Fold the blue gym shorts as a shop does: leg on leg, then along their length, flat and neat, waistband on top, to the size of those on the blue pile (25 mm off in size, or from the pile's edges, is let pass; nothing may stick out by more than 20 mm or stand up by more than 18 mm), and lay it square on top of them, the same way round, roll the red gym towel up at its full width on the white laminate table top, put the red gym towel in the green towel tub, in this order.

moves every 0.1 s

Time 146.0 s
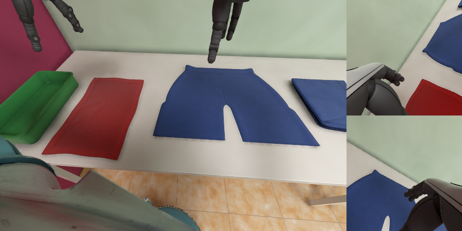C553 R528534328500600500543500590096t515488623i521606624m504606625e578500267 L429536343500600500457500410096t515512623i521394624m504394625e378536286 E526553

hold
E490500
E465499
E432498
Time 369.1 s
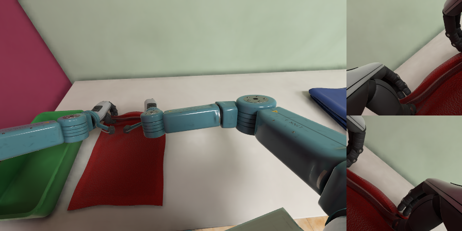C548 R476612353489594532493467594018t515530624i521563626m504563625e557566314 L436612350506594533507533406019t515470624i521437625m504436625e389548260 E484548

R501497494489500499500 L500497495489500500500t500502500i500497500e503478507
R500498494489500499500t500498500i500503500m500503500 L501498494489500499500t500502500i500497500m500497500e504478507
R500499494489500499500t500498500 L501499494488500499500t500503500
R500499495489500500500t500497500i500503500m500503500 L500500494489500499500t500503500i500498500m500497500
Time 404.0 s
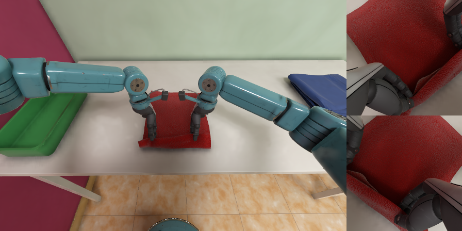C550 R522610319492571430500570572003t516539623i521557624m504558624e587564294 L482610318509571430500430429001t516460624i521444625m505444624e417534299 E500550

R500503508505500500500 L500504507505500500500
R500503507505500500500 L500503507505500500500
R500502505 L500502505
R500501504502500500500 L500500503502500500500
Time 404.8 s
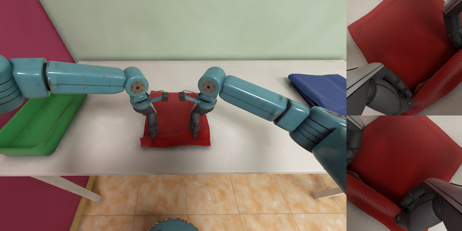C550 R522611322492576435500565576003t516540623i521557624m504559625e588563294 L482611322509576436500436423001t516460623i521444625m505444624e417534299 E500550

hold
hold
R500500501502500500500 L500500501502500500500e500495500
R500500501505500500500 L500501501504500500500
R500501501507500501500 L500501501507500500500
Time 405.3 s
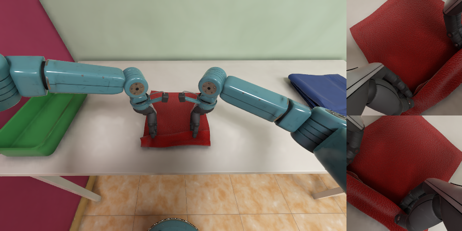C550 R522611323492579439500561579003t516540623i521557624m504559625e588563294 L482612322509579439500439421001t516460623i521444625m505444624e417533299 E500550

R500501501509500501500 L500501502509500500500
R500501502512500500500 L500502503511500501500
R500502502513499500500 L499502502513500501500i499509496
R500503501514500500500 L500502501514500500500
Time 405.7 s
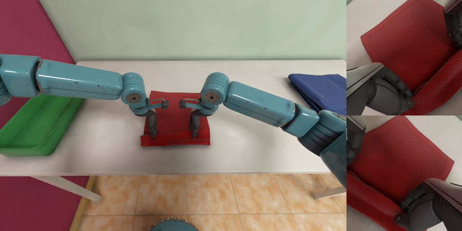C550 R522613324491588454499546589003t516540623i522558625m504559625e592564292 L482612324509588454501454411001t516459623i521444625m505443624e415530299 E500550

R501502500514500500500 L500502500514500500500
R501502500514500500500 L500502500513500500500
R501502500513500500500m500495498 L500503500513500500500
R500502499513500500500e508501495 L499503499514500500500e498499499
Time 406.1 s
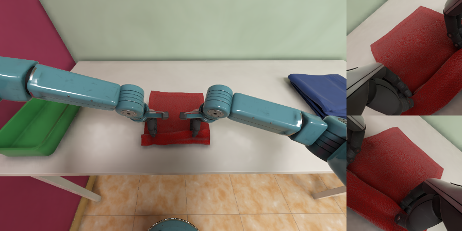C550 R522614325491596472499528596003t516540623i522558625m504559625e596566289 L482613324509596472501472404001t516459623i521443625m505443624e413530298 E500550

R500502499513500500500 L499503499514500500500
R500502499513500500500 L499504499512500501500
R500503499511500500500 L500505499510500501500
R500502500508500500500 L500504499508500500500m500505498
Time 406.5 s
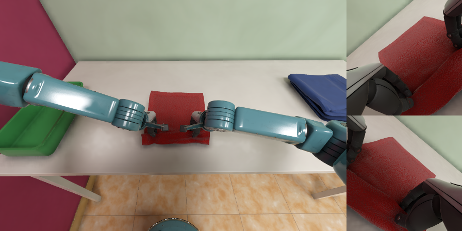C550 R522614325491599490499510599003t516541623i522558625m504560626e598567287 L482614325509599489500489401001t516458623i521443625m504442625e413530298 E500550

R500502500505500500500 L499504500506500500500
L499504500
R500502500501500500500 L499504500501500501500
hold
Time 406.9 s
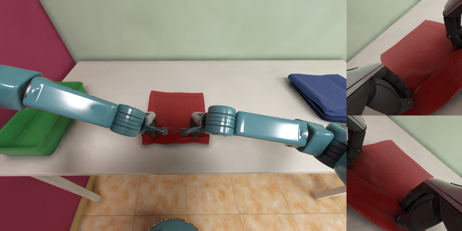C550 R522614325490599494499506600003t516541623i522558625m504560626e599568286 L482614325509599493500493400001t516458623i521443625m504442625e412531298 E500550

hold
R501501503501500499500
R501500505502500499500
R501499505503501499500t500507498i499494498m500495498
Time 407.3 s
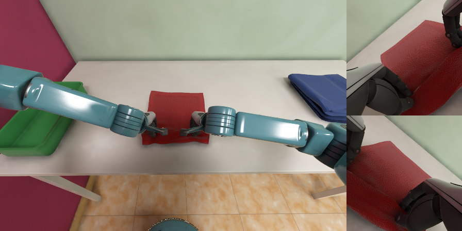C550 R522614326491600496499504600003t516541623i522558625m504560626e599568286 L482614325509599493500493400001t516458623i521443625m504442625e412531298 E500550

R501499504504501499500t499498500i499500500m500499499
R500498503504500500500t499492502i500503501m500502500
R500498502503500500500t499491502i500503501
R500498501t499488501i500507500m500505500
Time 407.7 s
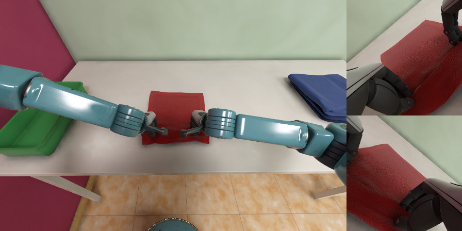C550 R523613327491600501500499600013t515534624i521561626m504562626e599568286 L482614325509599493500493400001t516458623i521443625m504442625e412531298 E500550

R500497500499500499500t500493501i500502500m500501500
R500496500497500500500t500489500i500506500m500506500
R500496499495500500500t500497500i500502500m500502500
R500496498494500500500t500495500i500507500m500507500
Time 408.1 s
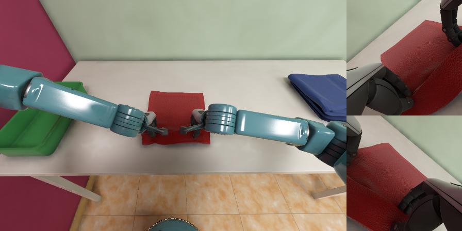C550 R523611326492600496500504600027t515524625i521566625m504566625e599567287 L482614325509599493500493400001t516458623i521443625m504442625e412531298 E500550

R499496497494500500500t500501500i500502500m500502500
R500498497495500500500t500496500i500506500m500507500
R500500497496500500500t500499500i500501500m500502500
R500501496t500494500i500506500m500506500
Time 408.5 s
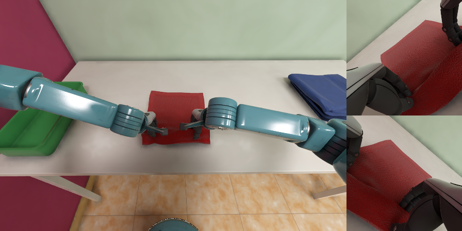C550 R523610325492599490500511599034t515522625i521571626m504572626e598566288 L482614325509599493500493400001t516458623i521443625m504442625e412531298 E500550

R500501496t500499500i500501500m500501500
R500501495501500500500t500494500i500506500m500506500
R500502495t500499500i500501500m500501500
R500503496t500494500i500506500m500506500
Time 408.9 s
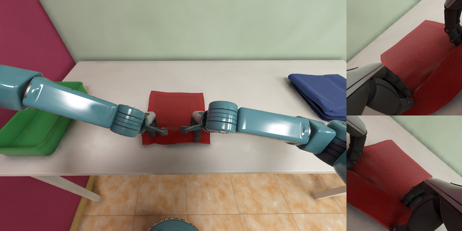C550 R523611322492599490500510600043t515518625i521576626m504576626e599567287 L482614325509599493500493400001t516458623i521443625m504442625e412531298 E500550

R500503497501500500500t500499500i500501500m500501500
R500503497503500500500t500494500i500506500m500505500
R500503497506500500500t500498500i500501500m500501500e502501498
R500503498507500500500t501496500i500504500m500503500
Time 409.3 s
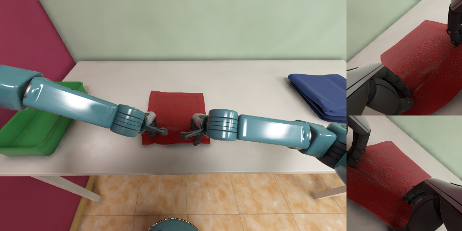C550 R523612321492600496500504600051t515514625i521580626m504580626e599568286 L482614325509599493500493400001t516458623i521443625m504442625e412531298 E500550

R501504499507500500500t501498500i500501500
R500505498507500500500t500497500i500503500m500503500
R500506498507500500500
R500506498507500500500
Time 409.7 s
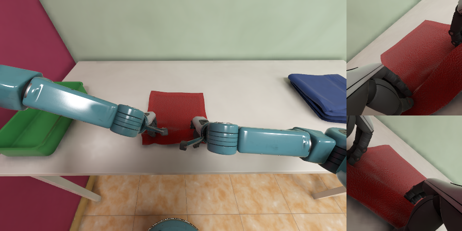C550 R523614321492599507500493600057t515511625i521583626m504583626e600570284 L482614325509599493500493400001t516458623i521443625m504442625e412531298 E500550

R500506499506500500500
R500504500504500500500
hold
hold
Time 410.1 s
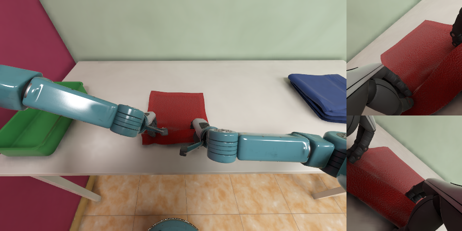C550 R523615321492599512500488599057t515511625i521583626m504583626e600572283 L482614325509599493500493400001t516458623i521443625m504442625e412531298 E500550

R500500500503500500500 L499502501502499501500t500490496i500510497m500505498
R500499500506500500500 L499499501505499501500t500491497i500509497m500504498
R500498500507500500500 L499498501506500501500t500495498i500507498m500503499
R499498500507500500500 L499498500506500501500t499502500i499501499m500499500
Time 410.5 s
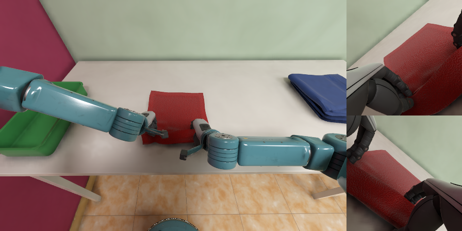C550 R523614321492598519500481598058t515510625i521583626m504583626e600572282 L482612325509600500501500400002t516459623i522443625m504442625e412532297 E500550

R499498500508500500500 L499497500507500501500t499508501i500496500m500496500e503499501
R499498499508499500500 L499496499507500501500i500497500m500497500
R500498499508499500500 L500496499t499511501i500493500m500494500
R500498498508500500500 L500497498502499500500t500505501i500497500m500497500
